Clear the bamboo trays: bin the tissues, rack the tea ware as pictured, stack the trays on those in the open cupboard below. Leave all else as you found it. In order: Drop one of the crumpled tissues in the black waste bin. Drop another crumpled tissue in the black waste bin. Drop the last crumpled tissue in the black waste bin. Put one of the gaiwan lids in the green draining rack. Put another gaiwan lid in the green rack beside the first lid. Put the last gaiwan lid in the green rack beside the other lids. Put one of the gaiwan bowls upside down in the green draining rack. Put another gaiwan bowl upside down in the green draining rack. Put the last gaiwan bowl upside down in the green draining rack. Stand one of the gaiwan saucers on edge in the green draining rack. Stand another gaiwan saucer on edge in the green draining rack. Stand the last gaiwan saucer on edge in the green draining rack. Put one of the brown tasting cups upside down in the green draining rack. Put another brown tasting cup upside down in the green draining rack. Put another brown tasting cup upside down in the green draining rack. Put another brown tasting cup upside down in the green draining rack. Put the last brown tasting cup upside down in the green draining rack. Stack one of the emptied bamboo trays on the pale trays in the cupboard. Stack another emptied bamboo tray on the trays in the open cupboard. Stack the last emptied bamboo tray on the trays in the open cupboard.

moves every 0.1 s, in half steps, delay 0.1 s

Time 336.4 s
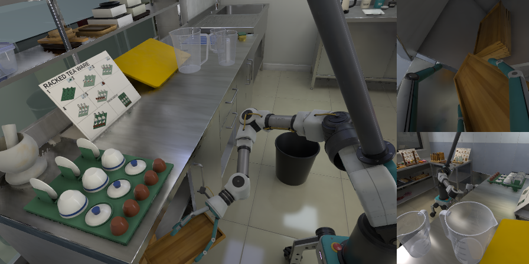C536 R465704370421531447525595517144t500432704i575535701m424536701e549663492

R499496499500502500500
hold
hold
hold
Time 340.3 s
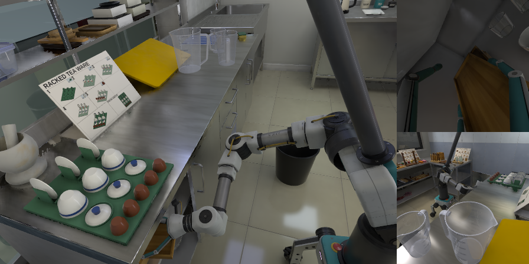C536 R418703379405528510528596497144t500432704i575535701m424536701e529670455

R371498527500536500500
R399502523500526500500
R426508518500516500500
R451516514
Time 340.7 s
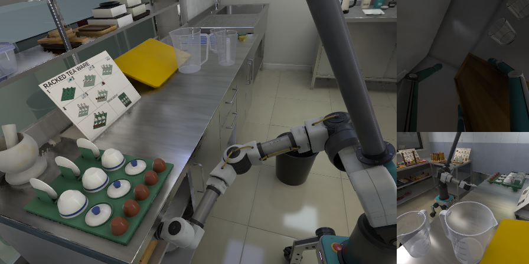C536 R398703385408528529527596491144t500432704i575535701m424536701e525669433

R468520511
R483520506500500500500
R494518503
R501510499
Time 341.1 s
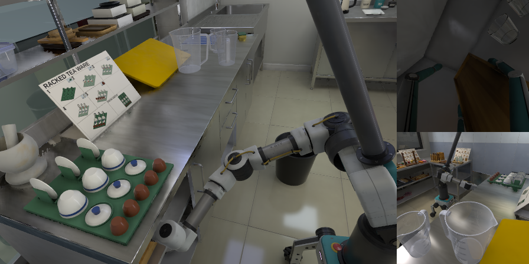C536 R392707387409528531527596491144t500432704i575535701m424536701e525670425

Ri474491503m526491504
R503494497t500493500i482496504m518496504
R501490499t500481498i498505502m503504502
Rt500474496i508511499m493510499
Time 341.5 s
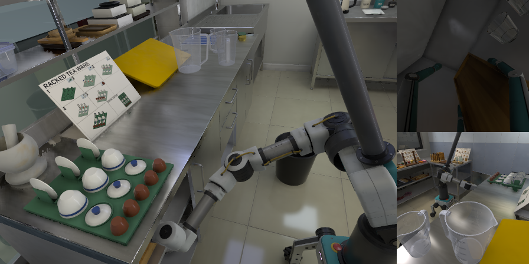C536 R392709387409528530527596491147t500428704i576535701m424536701e525670425

R503492500t500479496i508511498m492511498
Ri507510497m493509497
Rt500497499i503505499m498504499
Ri500501500
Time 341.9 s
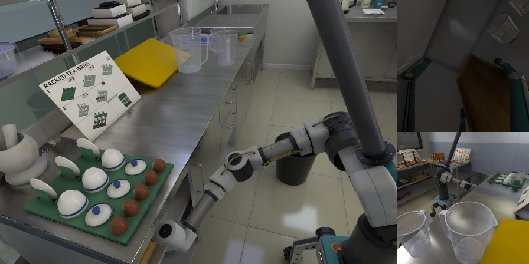C536 R392708387409528530527596491175t500404700i584549699m416549699e525670425

hold
hold
Rm500499500
R503496500
hold
hold
R503496500
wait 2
R513480495501500501500
R527466489503500503500
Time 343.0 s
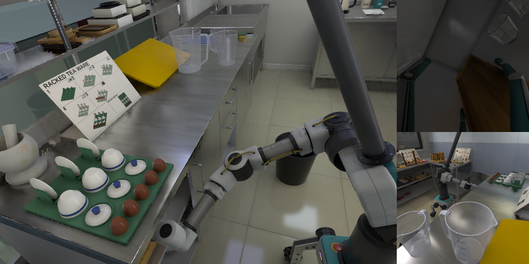C536 R392708387409528530527596491175t500404700i584549700m416548700e525670425

R545456482
R563458474501498501500
R591468459499492499500e502498551
R617474448498488496500e505502559
